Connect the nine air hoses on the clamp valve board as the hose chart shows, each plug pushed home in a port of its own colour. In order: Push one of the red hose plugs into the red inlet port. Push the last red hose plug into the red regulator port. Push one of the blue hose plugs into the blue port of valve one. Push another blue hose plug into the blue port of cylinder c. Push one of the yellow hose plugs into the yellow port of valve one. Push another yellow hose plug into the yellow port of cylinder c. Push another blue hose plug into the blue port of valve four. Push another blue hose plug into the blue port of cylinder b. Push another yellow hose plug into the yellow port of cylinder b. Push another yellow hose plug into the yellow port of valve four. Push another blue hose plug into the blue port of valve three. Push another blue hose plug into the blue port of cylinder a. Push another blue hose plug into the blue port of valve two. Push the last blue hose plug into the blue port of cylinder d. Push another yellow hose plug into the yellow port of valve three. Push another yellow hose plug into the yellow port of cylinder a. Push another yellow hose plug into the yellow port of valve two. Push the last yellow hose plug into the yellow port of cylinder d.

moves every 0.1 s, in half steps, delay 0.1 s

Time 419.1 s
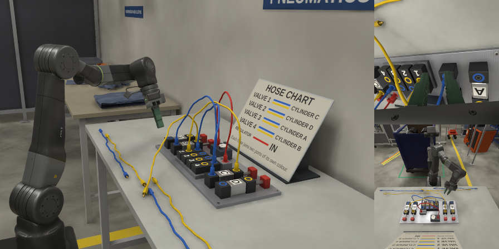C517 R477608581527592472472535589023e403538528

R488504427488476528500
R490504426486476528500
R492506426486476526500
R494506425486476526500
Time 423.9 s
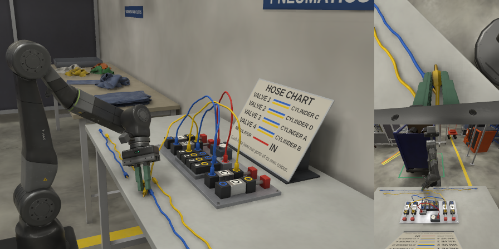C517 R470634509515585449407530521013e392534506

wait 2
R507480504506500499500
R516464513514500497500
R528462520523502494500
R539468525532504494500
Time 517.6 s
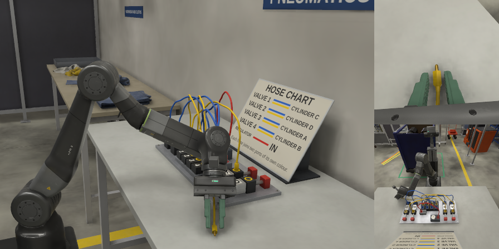C517 R522635459500580439400500500024e441547505

hold
hold
hold
R496498501500500500476
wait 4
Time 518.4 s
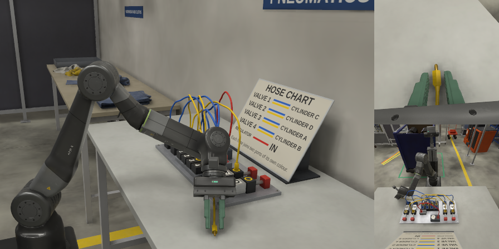C517 R522635459500580439400500500018e441547505

hold
hold
hold
hold
R501478504508502498500
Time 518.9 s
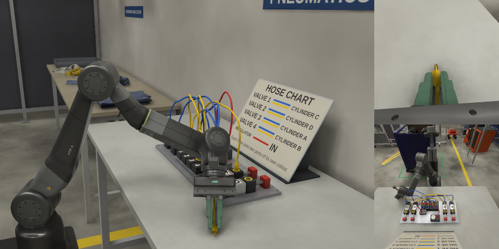C517 R522635459500580439400500500012e441547505

R506456509516502498500
R514448515526504496500
R525454525534506496500
R531462533538506495500
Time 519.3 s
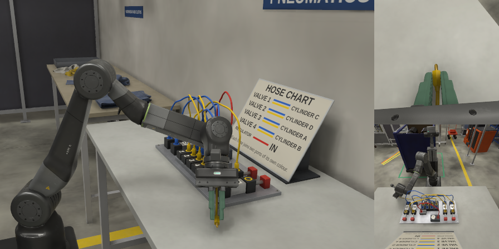C517 R524627461501588452400502503012e438546503

R537470540538506495500
R537476542538506495500
R540482544538506495500
R538484546539506492500
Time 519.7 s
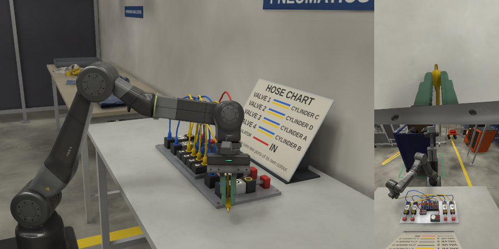C517 R533621470503598479400504508012e443549501

R539488548539504492500
R537488548539506492500
R535490549538506495500
R531490550538506495500
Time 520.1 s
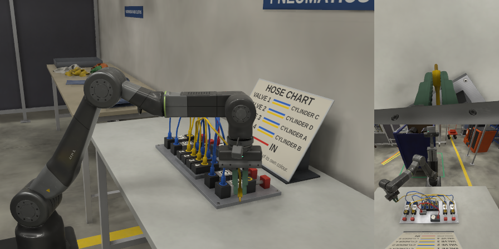C517 R542618480507599508401506514012e449552499

R530490552540506494500
R524488556540506494500
R521488559539506492500
R515488560537506493500
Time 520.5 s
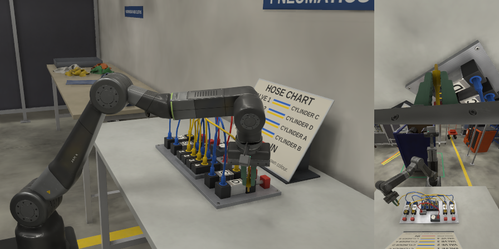C517 R548616492512593535402505520012e452555496

R509488560538506495500
R503492561540506494500
R501496560538506495500
R499504552530504495500
